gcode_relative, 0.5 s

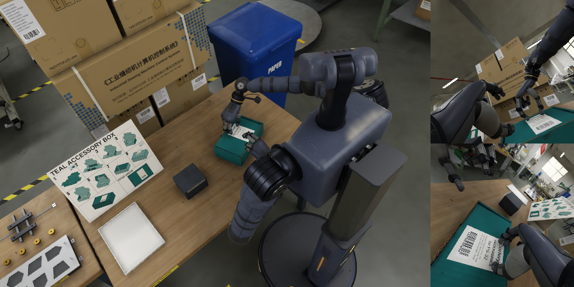R 556 -5 888, 0 4 -100, -21 98 4, 42, tips 16 18 124, 23 75 126, 6 75 125, -10 40 66, -21 39 59. L 392 23 960, 90 -1 -44, -44 -19 -88, 62, tips 15 -8 125, 24 -85 126, 6 -85 125, -10 -40 66, -21 -39 60. Base. Camera -263 525 2047, 55 -28 -79, -60 -79 -14

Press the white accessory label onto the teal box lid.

T1 G91 G1 X-5.0 Y-43.3 Z63.9 A0.0 B0.0 C0.0 S41.6
T2 G91 G1 X0.0 Y0.0 Z0.0 A0.0 B0.0 C0.0 S62.0
